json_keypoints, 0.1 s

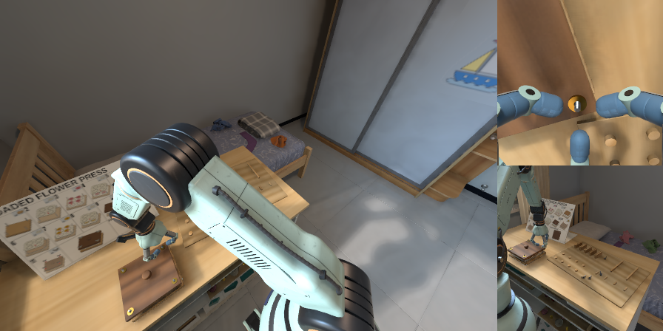R 443 270 69, 0 0 -100, 63 -77 0, 32, tips 0 -25 133, 21 12 132, -21 12 132. Base. Camera 37 161 751, 57 -43 -70, -60 -80 0
{"arm": {"points": [443.4, 270.1, 188.8, 426.7, 289.9, 68.8, 459.7, 249.5, 68.8], "thumb": [0.0, -24.8, 132.7], "index": [20.8, 11.8, 132.2], "middle": [-20.6, 11.6, 132.1]}, "base": [0.0, 0.0, 0.000]}

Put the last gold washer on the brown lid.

{"arm": {"points": [458.5, 242.2, 207.6, 437.2, 262.5, 87.7, 478.7, 221.8, 87.5], "thumb": [0.0, -27.6, 132.6], "index": [23.1, 12.9, 132.2], "middle": [-23.4, 13.3, 132.1]}}
